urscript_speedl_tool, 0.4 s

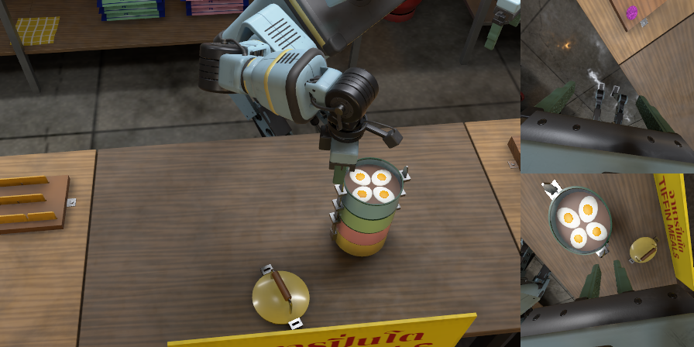R 156 875 679, 1 100 0, -14 0 -99, 24. L 591 879 1112, 0 100 0, -68 0 -73, 110. Camera 1151, 0 79 61, 100 0 0

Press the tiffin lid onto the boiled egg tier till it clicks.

speedl(in_tool([-0.084, 0.151, 0.032, -0.01, -0.01, 0.67]), a=5) # right
rq_move(192) # right
speedl(in_tool([0.000, 0.000, 0.000, 0.00, 0.00, 0.00]), a=5) # left
rq_move(0) # left
